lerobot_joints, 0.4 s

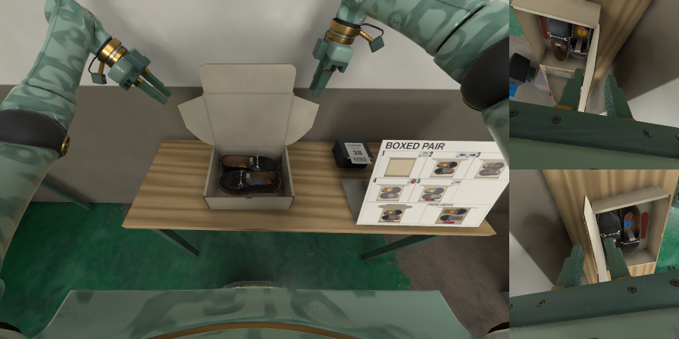R joints 106 21 -89 50 141 -115 -22, 619 -177 1121, 0 18 -98, -100 -1 0, 30. L joints 82 28 -33 44 130 -135 -27, 620 273 1098, 1 -58 -82, 100 1 1, 30. Torso joints 350. Base. Head 0 53. Camera 136 0 1377, 60 0 -80, 0 -100 0
{"right_j1.pos": 105.8, "right_j2.pos": 21.4, "right_j3.pos": -89.3, "right_j4.pos": 50.4, "right_j5.pos": 141.4, "right_j6.pos": -115.0, "right_j7.pos": -21.8, "right_grip.pos": 28, "left_j1.pos": 82.4, "left_j2.pos": 27.7, "left_j3.pos": -33.4, "left_j4.pos": 43.6, "left_j5.pos": 130.0, "left_j6.pos": -135.5, "left_j7.pos": -26.8, "left_grip.pos": 27, "t1.pos": 349.6, "forward.pos": 0.0, "left.pos": 0.0, "turn_left.pos": 0.0, "pan.pos": 0.0, "tilt.pos": 53.4}

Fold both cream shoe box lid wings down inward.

{"right_j1.pos": 103.5, "right_j2.pos": 21.4, "right_j3.pos": -88.9, "right_j4.pos": 50.9, "right_j5.pos": 138.5, "right_j6.pos": -112.3, "right_j7.pos": -23.1, "right_grip.pos": 28, "left_j1.pos": 79.2, "left_j2.pos": 27.1, "left_j3.pos": -32.8, "left_j4.pos": 46.2, "left_j5.pos": 127.1, "left_j6.pos": -132.1, "left_j7.pos": -28.3, "left_grip.pos": 27, "t1.pos": 349.6, "forward.pos": 0.0, "left.pos": 0.0, "turn_left.pos": 0.0, "pan.pos": 0.0, "tilt.pos": 53.4}
